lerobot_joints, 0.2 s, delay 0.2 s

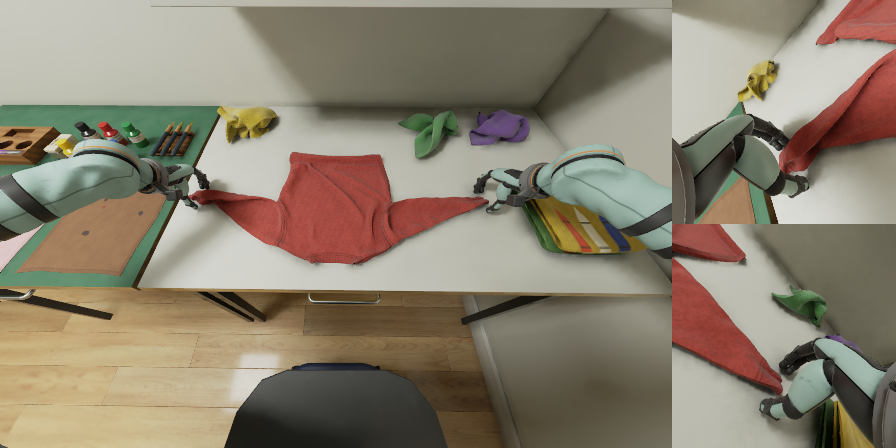R joints 38 79 -24 109 79 -68 52, 561 -359 796, 0 0 -100, 99 11 0, 46, tips 13 10 104, 17 69 105, 4 69 105. L joints 55 84 -46 109 76 -61 61, 572 336 796, 0 0 -100, -100 9 0, 49, tips 13 -8 104, 17 -70 105, 3 -70 105. Torso joints 133. Base. Head 0 41. Camera 219 0 1223, 53 0 -85, 0 -100 0
{"right_j1.pos": 37.9, "right_j2.pos": 78.9, "right_j3.pos": -23.6, "right_j4.pos": 108.9, "right_j5.pos": 78.8, "right_j6.pos": -68.1, "right_j7.pos": 52.0, "right_grip.pos": 57, "right_thumb_x.pos": 12.9, "right_thumb_y.pos": 10.0, "right_thumb_z.pos": 104.1, "right_index_x.pos": 17.4, "right_index_y.pos": 68.9, "right_index_z.pos": 105.1, "right_middle_x.pos": 3.6, "right_middle_y.pos": 68.6, "right_middle_z.pos": 104.8, "left_j1.pos": 55.3, "left_j2.pos": 84.0, "left_j3.pos": -46.4, "left_j4.pos": 109.3, "left_j5.pos": 75.9, "left_j6.pos": -60.7, "left_j7.pos": 60.5, "left_grip.pos": 61, "left_thumb_x.pos": 12.8, "left_thumb_y.pos": -8.3, "left_thumb_z.pos": 104.2, "left_index_x.pos": 17.4, "left_index_y.pos": -70.3, "left_index_z.pos": 105.4, "left_middle_x.pos": 3.3, "left_middle_y.pos": -70.4, "left_middle_z.pos": 105.2, "t1.pos": 132.7, "forward.pos": 0.0, "left.pos": 0.0, "turn_left.pos": 0.0, "pan.pos": 0.1, "tilt.pos": 41.4}

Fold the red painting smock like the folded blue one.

{"right_j1.pos": 37.7, "right_j2.pos": 78.6, "right_j3.pos": -23.6, "right_j4.pos": 108.8, "right_j5.pos": 78.3, "right_j6.pos": -67.9, "right_j7.pos": 52.0, "right_grip.pos": 58, "right_thumb_x.pos": 13.1, "right_thumb_y.pos": 9.7, "right_thumb_z.pos": 104.1, "right_index_x.pos": 17.3, "right_index_y.pos": 69.1, "right_index_z.pos": 105.1, "right_middle_x.pos": 3.7, "right_middle_y.pos": 68.8, "right_middle_z.pos": 104.9, "left_j1.pos": 55.0, "left_j2.pos": 83.8, "left_j3.pos": -46.5, "left_j4.pos": 109.2, "left_j5.pos": 75.4, "left_j6.pos": -60.5, "left_j7.pos": 60.6, "left_grip.pos": 62, "left_thumb_x.pos": 12.9, "left_thumb_y.pos": -8.0, "left_thumb_z.pos": 104.2, "left_index_x.pos": 17.4, "left_index_y.pos": -70.5, "left_index_z.pos": 105.4, "left_middle_x.pos": 3.4, "left_middle_y.pos": -70.6, "left_middle_z.pos": 105.3, "t1.pos": 132.7, "forward.pos": 0.1, "left.pos": 0.1, "turn_left.pos": 0.0, "pan.pos": 0.0, "tilt.pos": 41.3}
